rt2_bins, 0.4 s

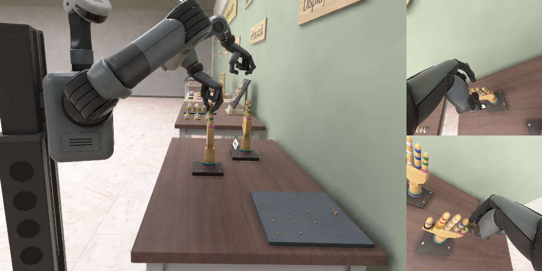R 488 76 1005, 0 1 -100, 86 -52 -1, 5, tips 17 36 123, 24 58 125, 6 57 125, -13 42 57. L 658 196 1123, 0 0 -100, -100 -3 0, 14, tips 17 -25 107, 26 -68 110, 6 -44 75, -13 -40 67. Base. Camera 130 -974 1156, 29 93 -23, 96 -29 3

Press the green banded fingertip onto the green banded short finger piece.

0 128 128 126 128 128 128 255 128 131 127 128 127 127 128 128 128 128 128 128 128 128 128 128 128 128 217 128 128 128 128 128 128 128 128 128 128 128 128 128 128 128
